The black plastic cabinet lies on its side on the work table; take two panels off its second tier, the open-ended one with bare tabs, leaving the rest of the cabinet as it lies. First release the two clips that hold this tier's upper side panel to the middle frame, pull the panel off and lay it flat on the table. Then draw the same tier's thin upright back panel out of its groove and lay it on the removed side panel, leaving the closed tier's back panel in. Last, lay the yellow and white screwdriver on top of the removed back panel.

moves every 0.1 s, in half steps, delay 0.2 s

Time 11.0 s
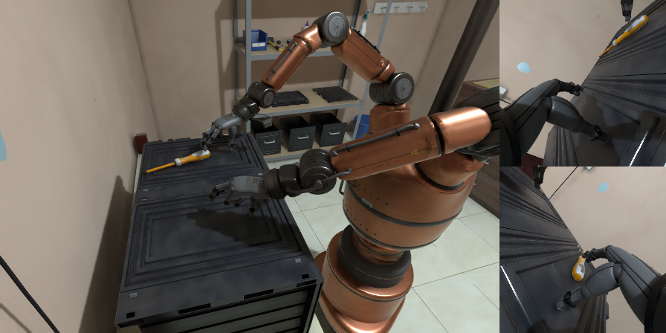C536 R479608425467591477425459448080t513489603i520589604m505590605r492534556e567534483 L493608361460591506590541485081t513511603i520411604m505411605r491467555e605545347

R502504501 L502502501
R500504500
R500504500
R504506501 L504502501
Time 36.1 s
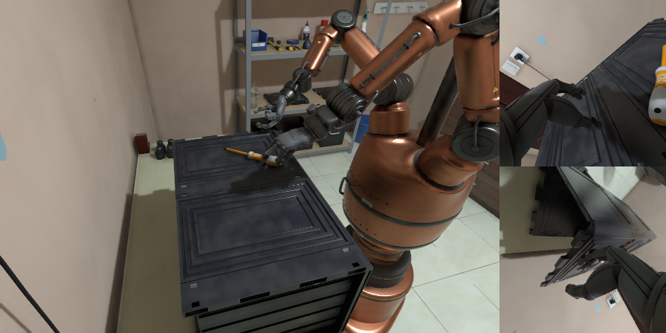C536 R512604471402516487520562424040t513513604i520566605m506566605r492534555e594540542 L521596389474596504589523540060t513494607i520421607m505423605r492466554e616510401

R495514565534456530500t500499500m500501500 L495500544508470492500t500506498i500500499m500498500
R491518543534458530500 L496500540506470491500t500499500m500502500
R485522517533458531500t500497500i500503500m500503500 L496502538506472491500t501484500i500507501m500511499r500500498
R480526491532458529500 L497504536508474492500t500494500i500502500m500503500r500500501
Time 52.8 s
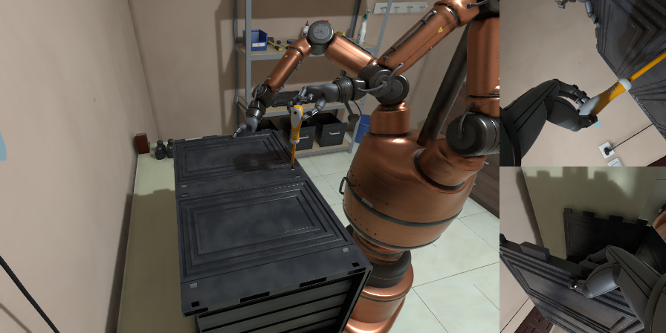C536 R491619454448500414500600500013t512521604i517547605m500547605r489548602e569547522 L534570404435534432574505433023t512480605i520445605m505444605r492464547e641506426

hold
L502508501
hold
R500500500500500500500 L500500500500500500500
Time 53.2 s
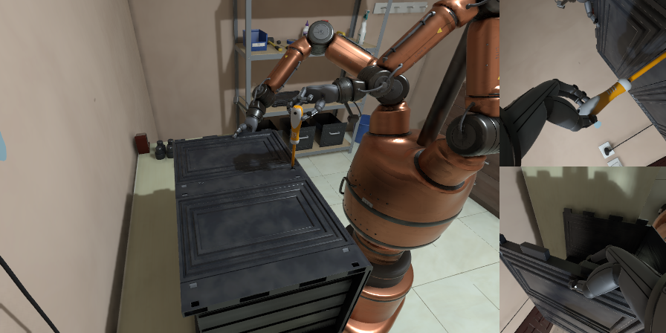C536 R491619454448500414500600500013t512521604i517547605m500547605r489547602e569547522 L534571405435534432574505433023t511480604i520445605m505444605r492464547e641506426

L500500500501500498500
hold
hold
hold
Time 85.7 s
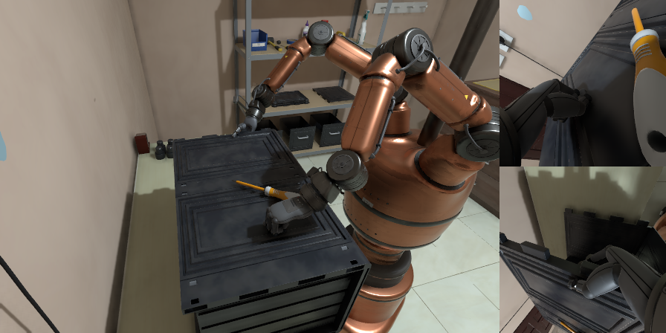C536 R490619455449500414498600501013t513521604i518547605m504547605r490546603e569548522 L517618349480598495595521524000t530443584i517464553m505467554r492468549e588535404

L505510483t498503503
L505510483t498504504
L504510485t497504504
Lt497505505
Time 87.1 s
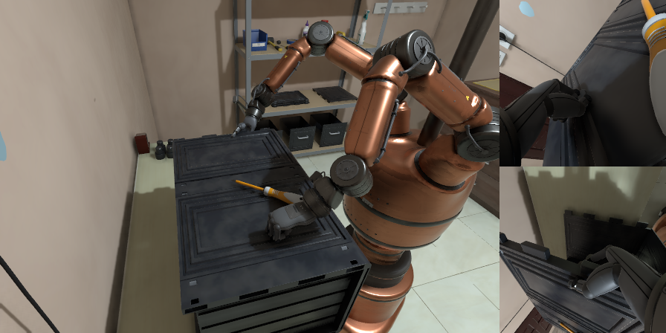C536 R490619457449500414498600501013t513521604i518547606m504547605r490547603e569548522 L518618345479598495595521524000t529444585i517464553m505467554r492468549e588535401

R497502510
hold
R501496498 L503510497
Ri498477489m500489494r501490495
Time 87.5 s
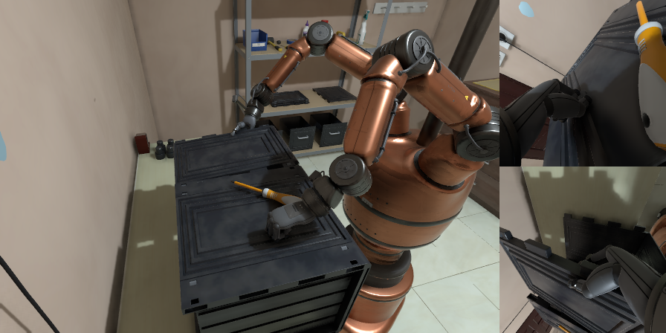C536 R489620460449501414499600501013t514522604i518548606m504547605r490546602e570548523 L517618345480598495595521524000t528445585i517464553m505467554r492468549e588535401

Lt498507506
hold
Ri498476488m501491496 Lt499507506
R499498498 Lt499507505
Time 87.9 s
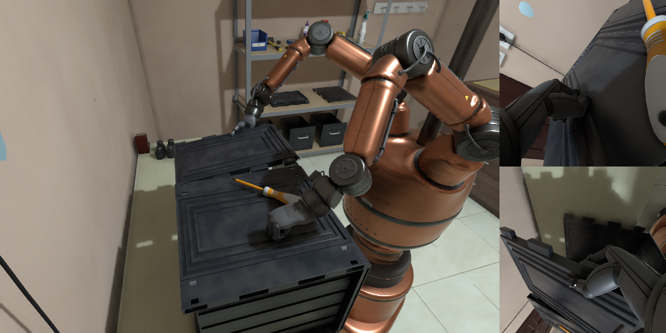C536 R489620460449501414499600501013t515522604i517549606m502547605r490545602e570547523 L517618345480598495595521524000t528445586i517464553m505467554r492468549e588535401

R499498496
Rt503543473
hold
hold
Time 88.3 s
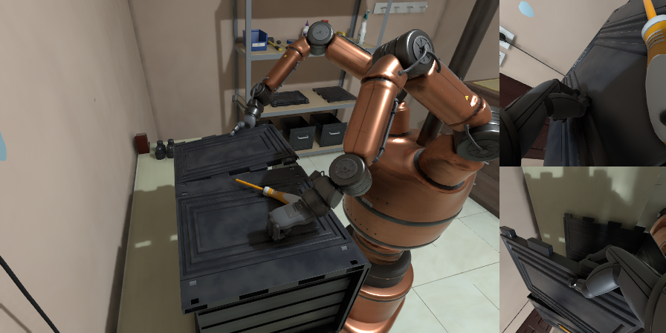C536 R489620460449501414499600501013t515522604i518549606m502547605r490545602e570547523 L517618345480598495595521524000t528445586i517464553m505467554r492468549e588535401

hold
Lt499507505
hold
hold
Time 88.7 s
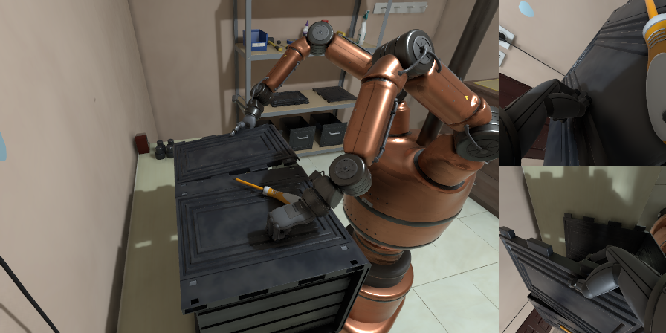C536 R489620460449500414499600501013t515522604i519549606m502547605r490546602e570547523 L517618345480598495595521524000t528445586i517464553m505467554r492468549e588535401

Lt500506505
Re498496493
Rt502543473i497475487r501491496e496488482 Lt500506504
Re495482472
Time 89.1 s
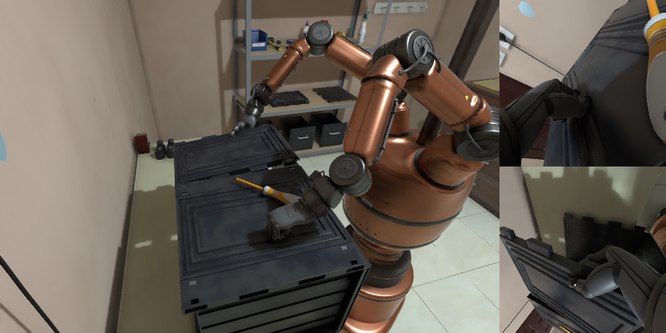C536 R489620460449500414499600501013t515522604i519549606m502547605r490546602e570547523 L517618345480598495595521524000t529445586i517464553m505467554r492468549e588535401

R501498498e494480467
Re493480463
Rt503543474m502490495r502489495e492480461
Re492482459
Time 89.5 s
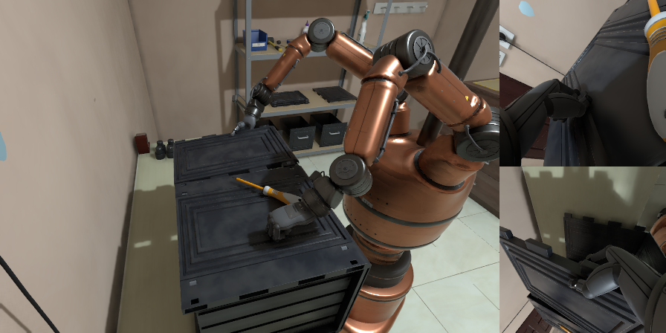C536 R489620460449500414499600501013t513522604i518548606m501548605r489546602e569544517 L517618345480598495595521524000t529445585i517464553m505467554r492468549e588535401

R499498498e491484454 Lt499507505
Re492486452
R501498496e492486450
Rm502489494r502490495e492490450
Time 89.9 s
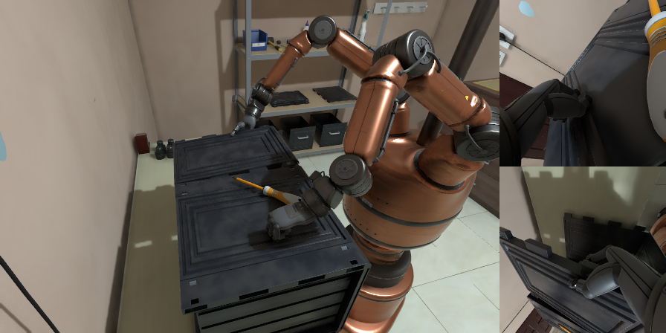C536 R489620460448500414499600501013t513522604i518548606m502548605r490546603e567540508 L517618345480598495595521524000t529445585i517464553m505467554r492468549e588535401

Re493492448
Re492496444
Rt502543474m501488494r500492496e493500442
R501500498500498500500e493504440
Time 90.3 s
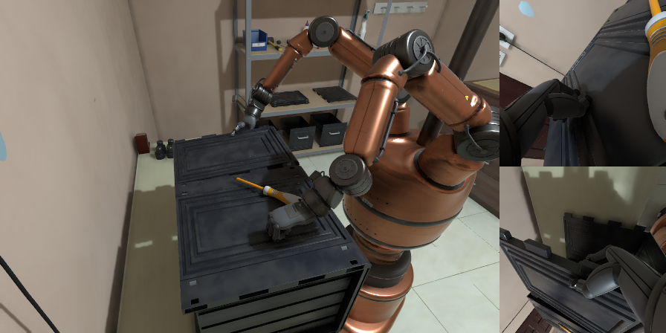C536 R489620460448500414499600501013t513522604i518548606m503548605r491547602e566537497 L517618345480598495595521524000t529445585i517464553m505467554r492468549e588535401

Re494506438
R501498498e494510438
Re494516436
Re495522434
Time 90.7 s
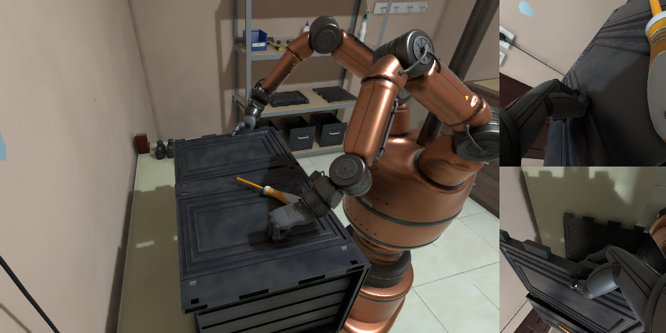C536 R489620460449501414499600502013t512522604i518548606m501548605r490548602e564537484 L517618345480598495595521524000t529445585i517464553m505467554r492468549e588535401

R501498496498500499500e495526434
R501498498e495530441 Lt499506505
R498498508e494524467
R495498517
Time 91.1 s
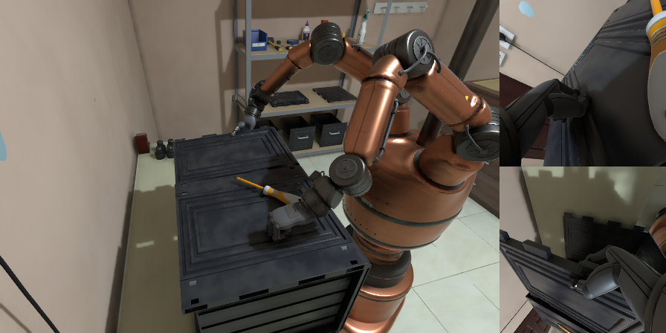C536 R489619460449501414499600501013t512522604i518548606m501548605r490548602e563541470 L517618345480598495595521524000t529445585i517464553m505467554r492468549e588535401

R493490525
R493478525
R492460529 Lt499505504
R491444533
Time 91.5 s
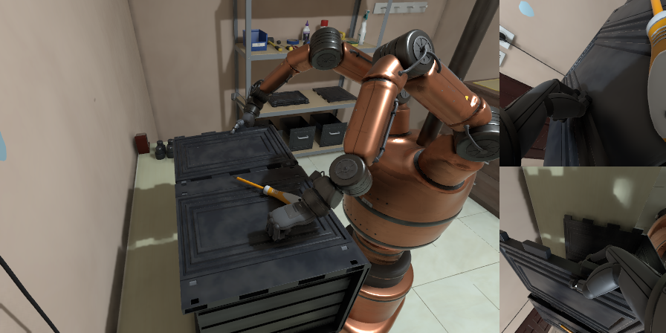C536 R488618464449501414499600501013t512522603i518548606m501548605r490548603e562544467 L517618345480598495595521524000t529445585i517464553m505467554r492468549e588535401

R493434544498504499500
R494434552498508499500
R500452562498516501500
R507474568498524501500e513478514
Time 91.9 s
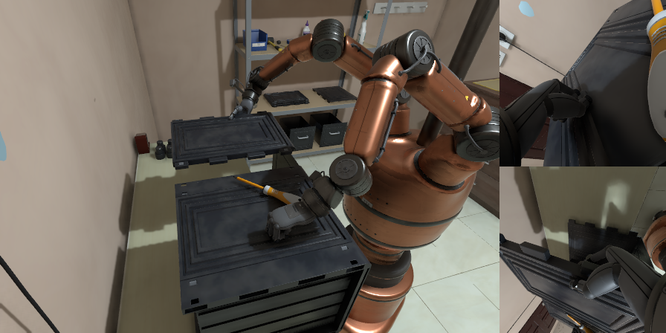C536 R486606472447500415499600501013t511522603i518548606m501549605r490549603e564540471 L517618345480598495595521524000t529445585i517464553m505467554r492468549e588535401

R512490571498532499500
R514500572500536500500 Lt500505504
R514502572500536500500
R514504572498536499500
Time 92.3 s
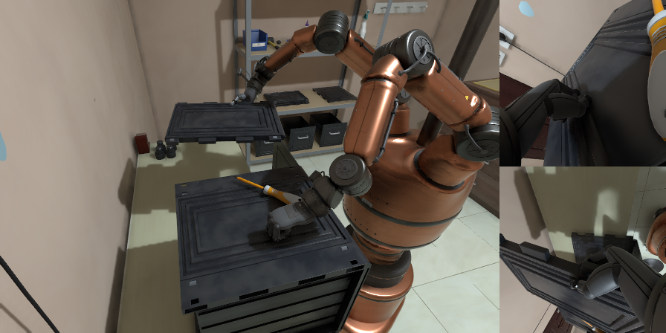C536 R488601487432500427499600501013t511522603i518548606m501549605r490549603e567534475 L517618345480598495595521524000t529445585i517464553m505467554r492468549e588535401

R514506572498536501500t506543475i498476487m503487493r501489495 L502508499t499504503
R517510571499536502500
R519516563500538500500e500500500 L502510499
R521526555498538499500
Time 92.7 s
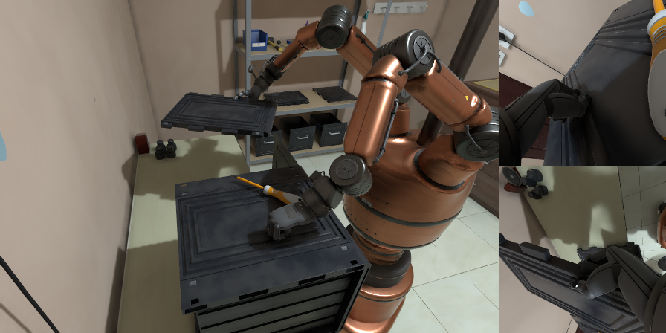C536 R490603504415500448499600501013t511522604i518548606m502549605r490549603e569531478 L517618345480598495595521524000t529445585i517464553m505467554r492468549e588535401

R523542545498536499500
R525554538499536502500
R528566528499536502500
R530576520498536501500
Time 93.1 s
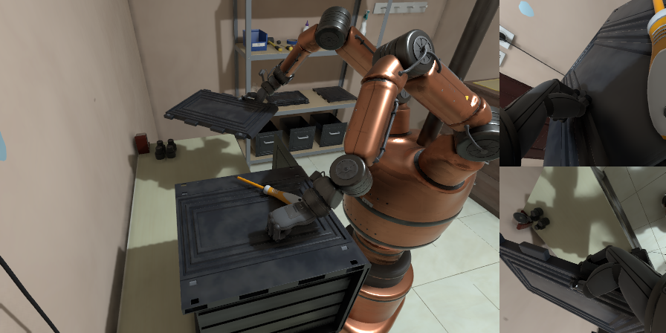C536 R495610517404501473500600501013t511522604i517547606m503548605r490549603e568532478 L518618345480598495595521524000t529444584i517464553m505467554r492468549e588535401

R531584514498536499500e467560469
R532590513500536500500e467570462
R532590511499536502500
R534590511499538502500t507544474i499477488m501487493r501490495
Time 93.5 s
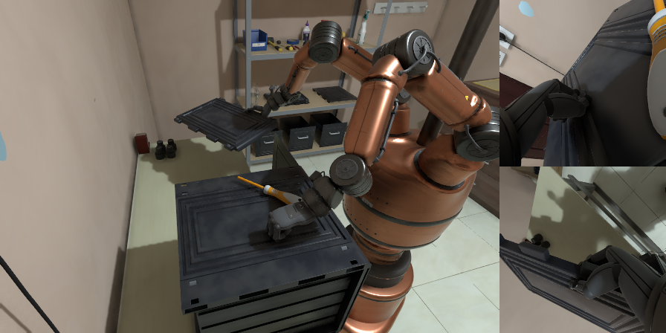C536 R502627522400501499501600501013t511522604i517547605m503548605r490549603e563541473 L518618345480598495595521524000t529444584i517464553m505467554r492468549e588535401

R532592511499538502500
R530592510499536502500
R525592509498532501500
R519594505498528501500t507544474m498486493r501491496
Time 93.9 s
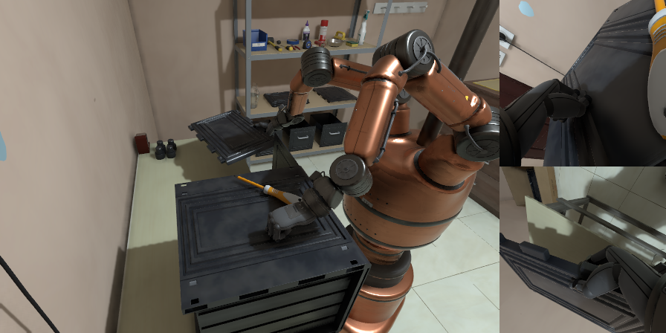C536 R509648526404501527501600502013t511522604i517547606m506548605r490549602e557558466 L518618345480598495595521524000t529444584i517464553m505467554r492468549e588535401

R512598503500522500500
R506596500500516500500
R502586499499512502500m503488495r501492497e501576498
R501572496499510502500e504568501
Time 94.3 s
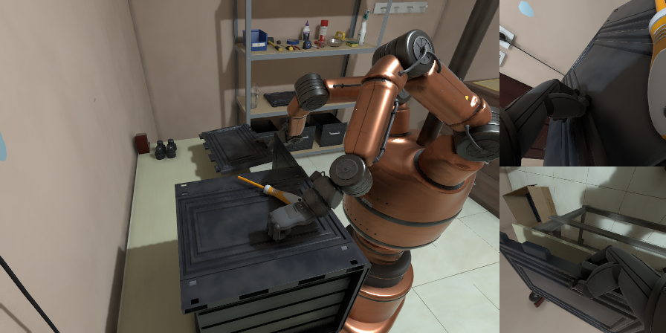C536 R513668527410501544502600501013t511522604i517547606m500548605r490548602e554577461 L518618345480598495595521524000t529444584i517464553m505467554r492468549e588535401

R501554498499508502500e503548503
R501540498m502487493
R501528498 Lt499504504
R499524498
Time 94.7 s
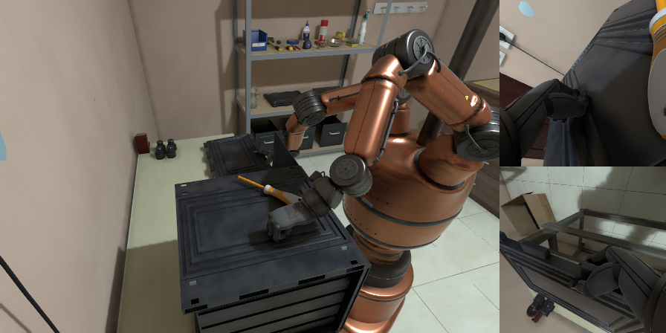C536 R513683527414501550502600501013t512522604i517547606m502548605r490548602e555591461 L518618345480598495595521524000t529444584i517464553m505467554r492468549e588535401

R501526498
R501526498
R500526500
R500522500
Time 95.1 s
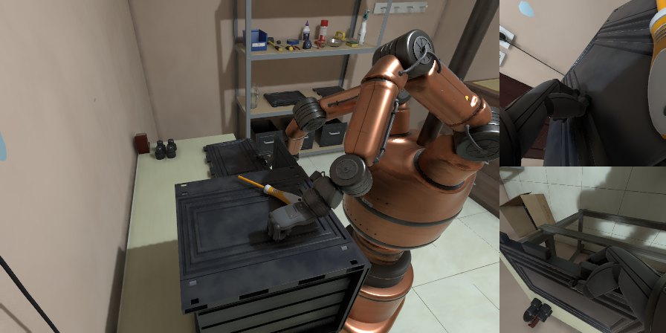C536 R513689527413501550502600501013t512522604i517547606m501548605r490548602e556597462 L518618345480598495595521524000t529444585i517464553m505467554r492468549e588535401

R501514498
hold
hold
R500498500
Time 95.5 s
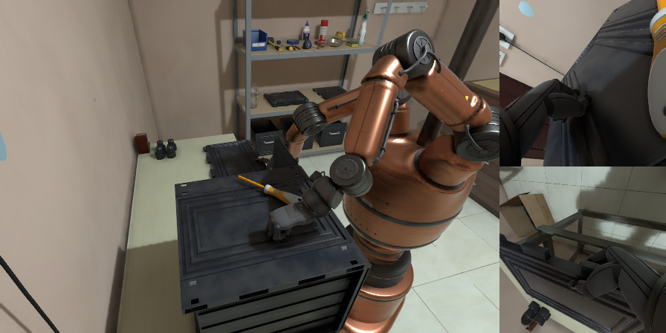C536 R513693527414500550501600501013t512522604i517547606m501548605r490548602e557602462 L518618345480598495595521524000t529444584i517464553m505467554r492468549e588535401

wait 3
R499500498t504530489i500485494m502492497r500495498
Rt500505499i500497499m501499499r500499500 Lt499505504
R500500500500500500500t500498500i499502500m500502500r500502500
Rt499497500i499504500m499504500r500504500
Rt500495499i500510499m499509499r500505499
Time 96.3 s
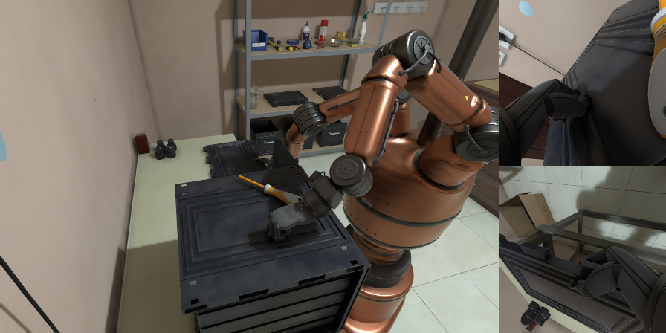C536 R513693527413501550501600501014t512521604i519548606m501548605r490548602e557602462 L518618345480598495595521524000t529444585i517464553m505467554r492468549e588535401

Rt500486500i499521499m500514500r500515500
Rt501490500i500517500m501514500
Rt501495500i500510500m501511500
Rt501501500m501506500r500507500
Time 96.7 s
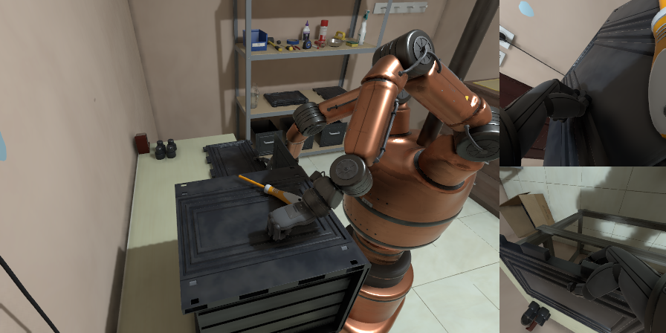C536 R513693528413501550501600501030t512515604i518558605m501557605r489555602e557602462 L518618345480598495595521524000t529444584i517464553m505467554r492468549e588535401

Rm502503500
Lt498505504
Rt500501500
hold
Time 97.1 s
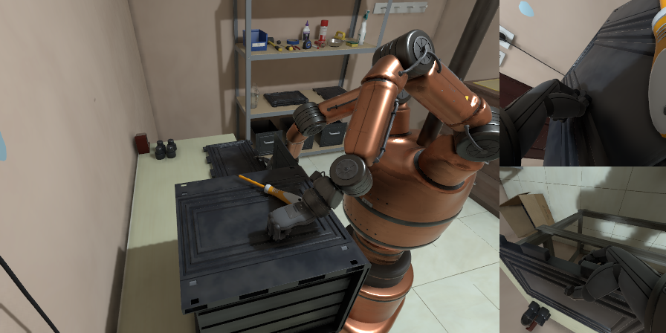C536 R513693528413501550501600501045t513510604i518568605m502567605r490567602e556602463 L518618345480598495595521524000t529444584i517464553m505467554r492468549e588535401

hold
Lt499505504
hold
hold
R498500499
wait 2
R522500502
R547500504
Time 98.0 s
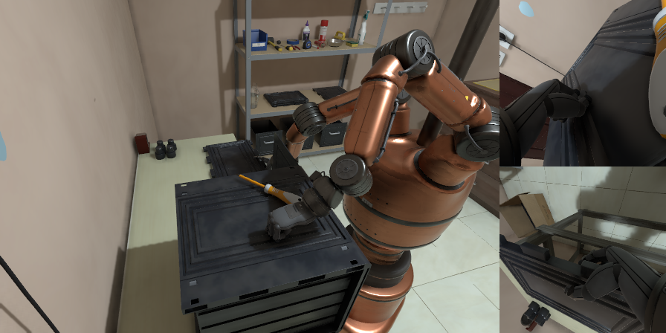C536 R513693528413501550501600501044t513511604i518568605m504568605r489568602e557602463 L518618345480598495595521524000t529444584i517464553m505467554r492468549e588535401

R561500506
R564500507
R561498506499504498500
R551494501493508494500
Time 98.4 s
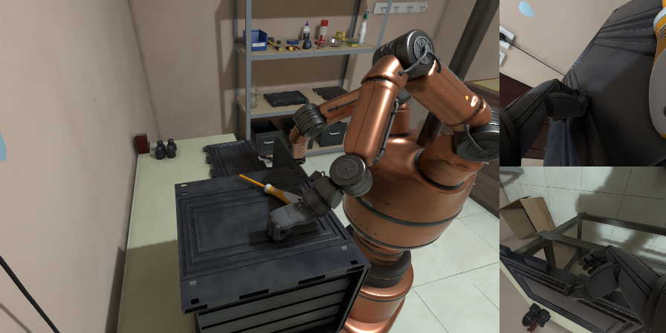C536 R523693529413501550501600501044t513511604i518568605m504568605r489568602e557603462 L518618345480598495595521524000t529444585i517464553m505467554r492468549e588535401

R534488497487516486500e485452510
R525482492481526478500
R518476488474534472500
R516472486471538470500
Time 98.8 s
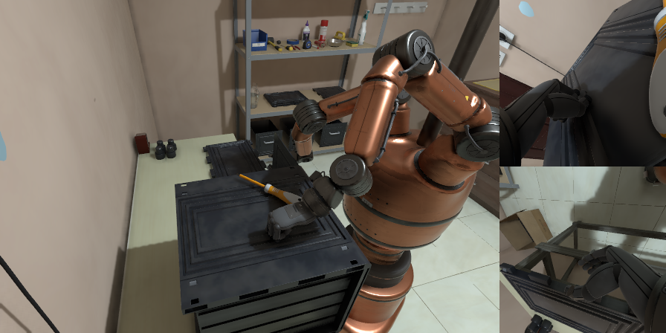C536 R533692529419510557508599494044t513511604i518568605m504568605r489568602e556599462 L518618345480598495595521524000t529444584i517464553m505467554r492468549e588535401

R516470488469540467500
R516472488467542467500
R511474489467542467500
R509474488467540467500
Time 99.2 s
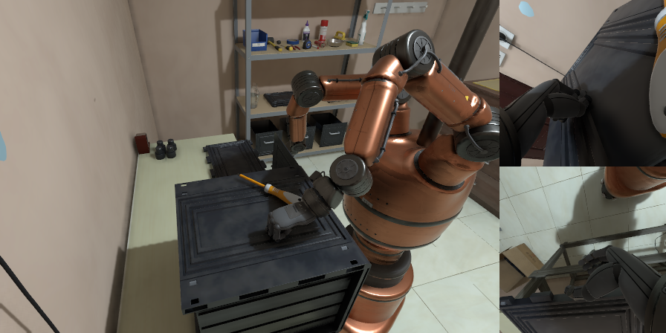C536 R538687526443541571524591467044t513511604i518568605m504568605r489568602e552577469 L518618345480598495595521524000t529444584i517464553m505467554r492468549e588535401

R507474489467540467500
R505474489469542467500
R501474488469542469500
R500476485467540469500e509496560
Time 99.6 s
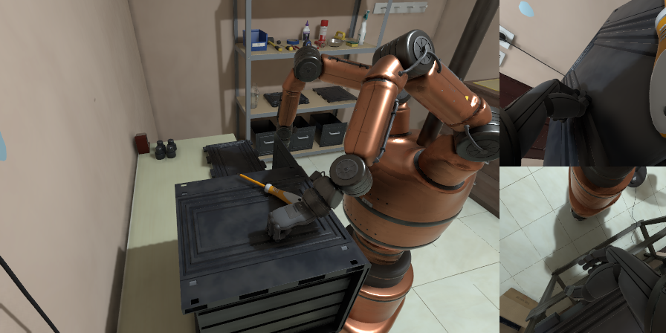C536 R541683523478568570530573439044t513511604i518568605m504568605r489568602e554561487 L518618345480598495595521524000t529444584i517464553m505467554r492468549e588535401

R499476487467540467500 Lt499505504
R498478485467540467500
R496480484467540467500
R493480486467540467500
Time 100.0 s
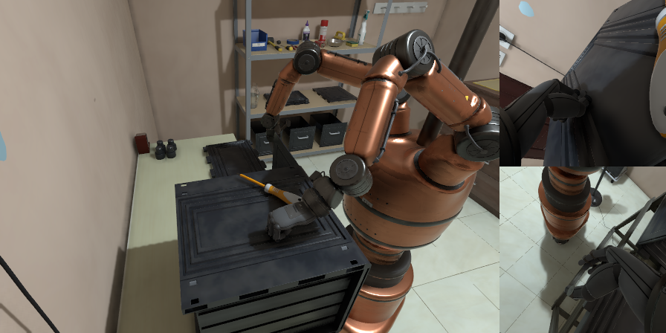C536 R541678520515584553522549416044t513511604i518568605m504568605r489568602e556559500 L518618345480598495595521524000t529444584i517464553m505467554r492468549e588535401

R491480485467542467500
R492480483467542467500
R491482481467540469500
R489482480467540469500
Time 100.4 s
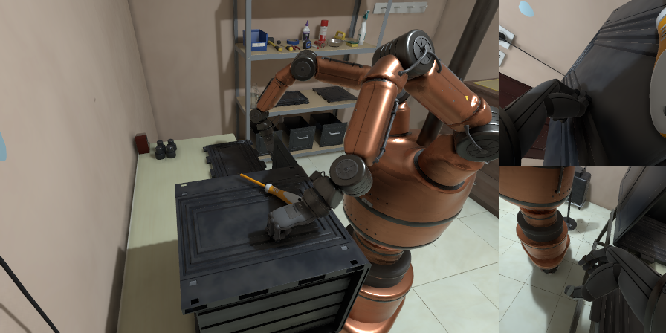C536 R541673516547585522503524403044t513511604i518568605m504568605r489568602e556568509 L518618345480598495595521524000t529444584i517464553m505467554r492468549e588535401

R487484480467540467500
R485484477467540467500
R483484477467540469500
R483486477467542469500
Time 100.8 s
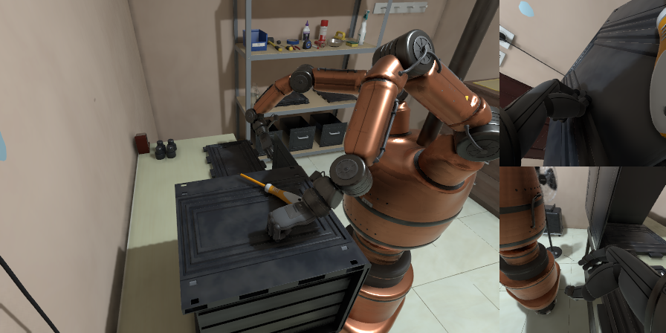C536 R538669511567572485477502403044t513511604i518568605m504568605r489568602e558583517 L518618345480598495595521524000t529444584i517464553m505467554r492468549e588535401

R482486475467542467500
R483486471467540467500t500502500i500499500 Lt500505504
R483486469467540469500t500501500m500499500
R482486468469540469500m500500501r500499500
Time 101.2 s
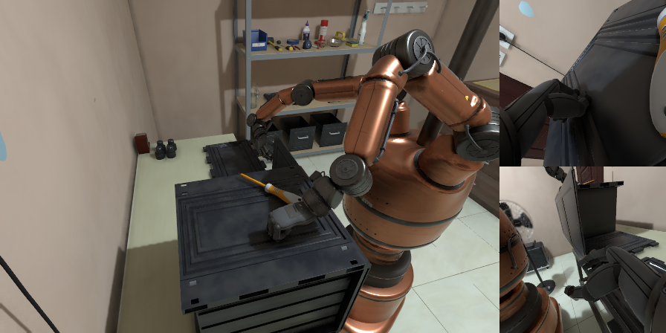C536 R534665505572547449447489416044t513511604i518568605m504568605r489568602e563600523 L518618345480598495595521524000t529444584i517464553m505467554r492468549e588535401

R480486466469542467500m500499500
R481488464467542467500t500501500
R481488462467540469500t500506500i500497500m500498500 Lt499505504
R481488462469540469500t500500501i500499500m499500500r500499500e505490514
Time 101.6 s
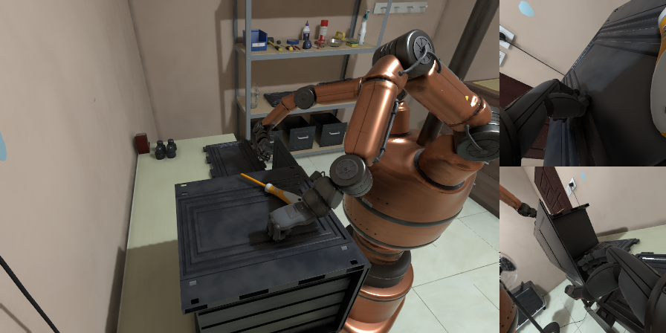C536 R530661497559515421422487439043t513511604i518567605m504567605r489567602e567606526 L518618345480598495595521524000t529444584i517464553m505467554r492468549e588535401

R483486464471538470500t500506500i500496500m500498500
R486488465474534472500t500498500i500501500m500499500
R493490465480524480500i500501500
R500494463489516489500
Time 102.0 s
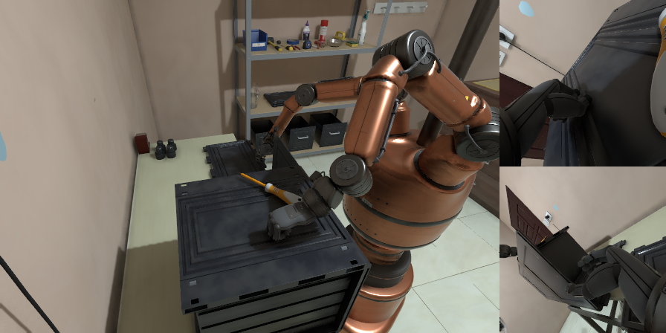C536 R525657489535484408406495466037t513515605i518564605m503566605r490566602e568604529 L518618345480598495595521524000t529444584i517464553m505467554r492468549e588535401

R504498460495508495500
R506498460
R505500474
R503500490 Lt499505504
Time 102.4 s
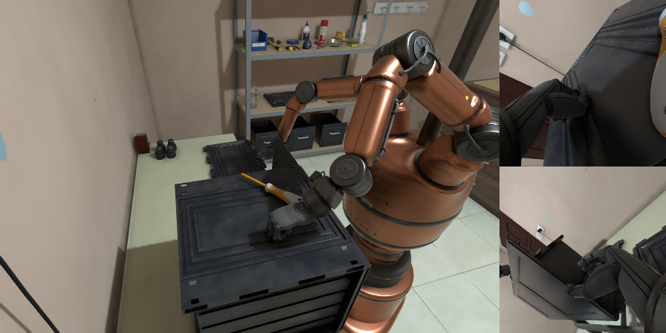C536 R525656481523474406403501476040t513513604i518566605m503565605r490566602e569602530 L518618345480598495595521524000t529444584i517464553m505467554r492468549e588535401

hold
hold
R505500481t500501500i500499500r500499500
R512498464t500505500i500495500m500496500r500496500
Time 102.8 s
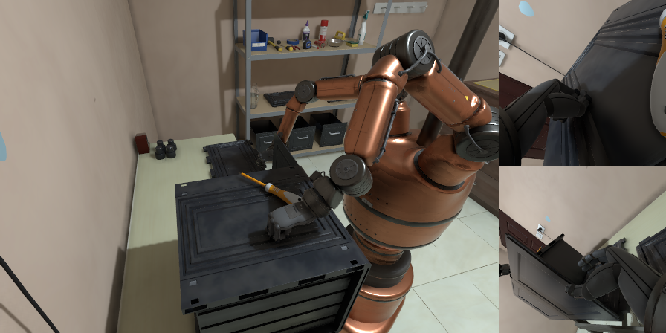C536 R525656479523474406403501476040t513513604i518566605m503565605r490566602e568601530 L518618345480598495595521524000t529444584i517464553m505467554r492468549e588535401

R514498454t500512498i500494499m500497499
R512500454t500504500i500496500m500496500r500495500
R509500457r500496500
R508500463t501511498i500492499m500495499
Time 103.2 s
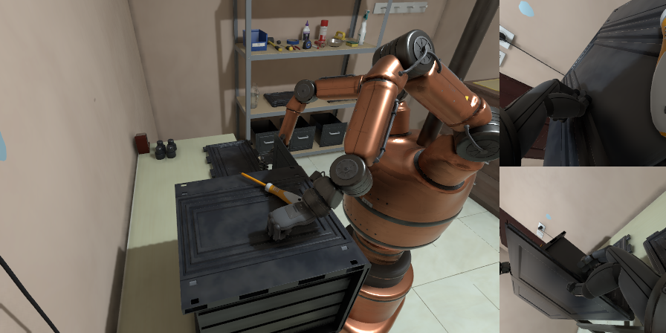C536 R528656471523474406403501476030t513519604i518561605m503562605r490563602e567601529 L518618345480598495595521524000t529444584i517464553m505467554r492468549e588535401

R506500477t500501500i500498500m500497500
Rt501514497i500491498m500495499r500499500
Rt499495502i500502501m500500501 Lt498505504
Rt499500501i500497500m500496500r500495500
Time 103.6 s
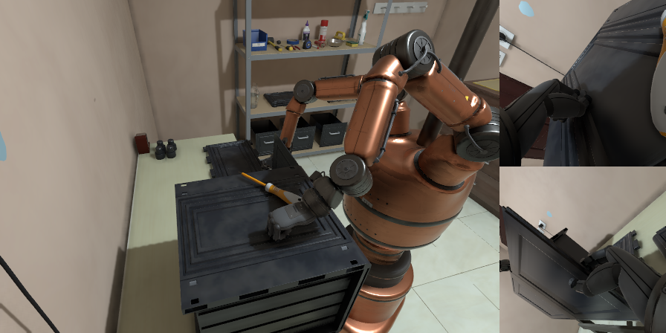C536 R529656465523475406403501476020t513524603i518557605m503558605r490560602e566600527 L518618345480598495595521524000t529444584i517464553m505467554r492468549e588535401

Rt499499502i500498501m500496501r500495500
Rt500503500i500496500r500495500
Rt500504500i500496500m500495500r500495500 Lt499505504
Rt500505500i500495500m500495500r500495500
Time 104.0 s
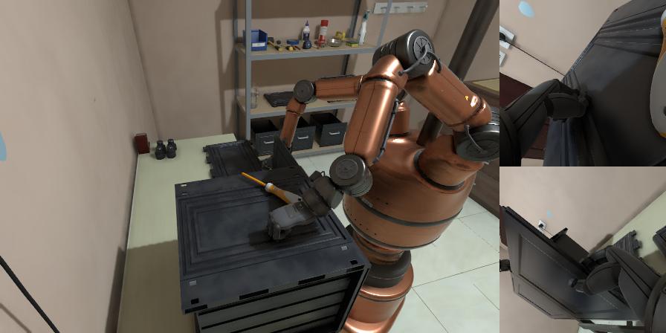C536 R529656465523475406403501476016t512525605i518554605m503554605r490555602e566600527 L518618345480598495595521524000t528444584i517464553m505467554r492468549e588535401

Rm500494500r500495500
Rt500504500i500495500m500495500r500494500
Rt500505500i500495500m500494500r500494500
Rt500500499i500495500m500494500r500494500
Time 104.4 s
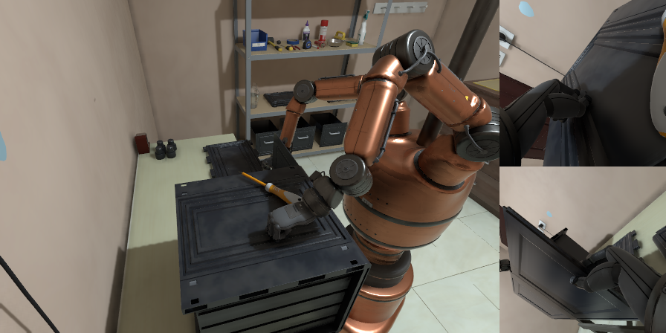C536 R529656465523475406403501476006t513529605i518549605m503548606r490549602e566600527 L518618345480598495595521524000t529444584i517464553m505467554r492468549e588535401

Rt500502499m500499499r500494500
Rt502520492i499491496m500496497r500497498
Rt505536481i499484491m501492495r501495497
Rt508544470i498478486m501488493r501492496
